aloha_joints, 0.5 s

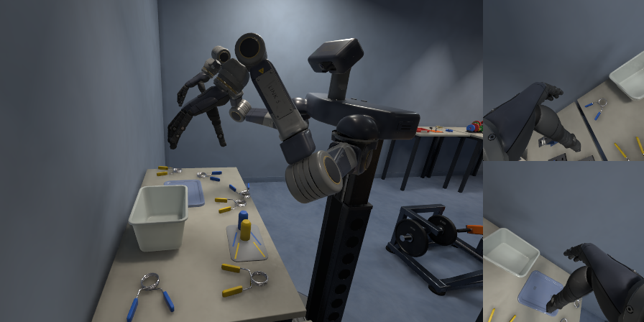R joints 42 97 -34 77 62 -113 21, 530 -294 523, 0 0 -100, 100 0 0, 96, tips 15 -12 123, 21 106 124, 4 106 125, -13 107 122, -28 104 102. L joints 39 97 -38 81 63 -112 28, 534 246 508, 0 0 -100, -100 0 0, 96, tips 15 12 123, 21 -106 124, 4 -106 125, -13 -107 122, -28 -104 102. Torso joints 687. Base. Camera 562 848 685, -21 -91 -35, -98 20 6
[0.682, 1.695, -0.668, 1.416, 1.092, -1.949, 0.492, 1.00, 0.015, 0.012, 0.123, 0.021, -0.106, 0.124, 0.004, -0.106, 0.125, -0.013, -0.107, 0.122, -0.028, -0.104, 0.102, 0.741, 1.701, -0.589, 1.352, 1.079, -1.975, 0.364, 1.00, 0.015, -0.012, 0.123, 0.021, 0.106, 0.124, 0.004, 0.106, 0.125, -0.013, 0.107, 0.122, -0.028, 0.104, 0.102, 0.687, 0.000, 0.000, 0.000]

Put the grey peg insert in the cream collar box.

[0.681, 1.694, -0.669, 1.415, 1.092, -1.948, 0.492, 1.00, 0.015, 0.012, 0.123, 0.021, -0.106, 0.124, 0.004, -0.106, 0.125, -0.013, -0.107, 0.122, -0.028, -0.104, 0.102, 0.740, 1.700, -0.590, 1.351, 1.079, -1.975, 0.363, 1.00, 0.015, -0.012, 0.123, 0.021, 0.106, 0.124, 0.004, 0.106, 0.125, -0.013, 0.107, 0.122, -0.028, 0.104, 0.102, 0.687, 0.001, 0.000, 0.001]
